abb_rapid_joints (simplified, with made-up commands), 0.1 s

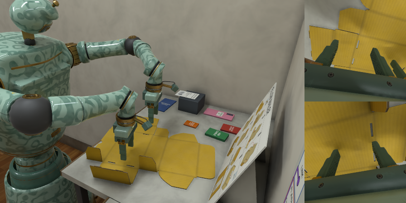R joints 108 19 -103 91 122 -93 95, 531 -57 818, -2 1 -100, 6 -100 -1, 70. L joints 114 27 -103 86 130 -98 91, 575 129 872, -1 -1 -100, 6 -100 1, 70. Torso joints 199. Base. Camera 814 -658 1335, -27 86 -43, 95 30 1
T_ROB_R: MoveAbsJ [108.3,18.8,-103.4,91.0,121.6,-92.8,95.3], v10, fine, tool0;
T_ROB_R: g_MoveTo 70.0;
T_ROB_L: MoveAbsJ [114.2,27.0,-102.8,86.5,129.6,-98.2,91.0], v10, fine, tool0;
T_ROB_L: g_MoveTo 70.0;
Set_torso [199.1];
Set_base [0.0,0.0,0.0];

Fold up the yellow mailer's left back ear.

T_ROB_R: MoveAbsJ [106.3,17.9,-103.9,89.1,119.1,-91.7,94.4], v150, fine, tool0;
T_ROB_L: MoveAbsJ [109.8,28.5,-101.1,80.5,126.5,-96.0,83.3], v300, fine, tool0;
Set_base [0.0,0.1,0.0];
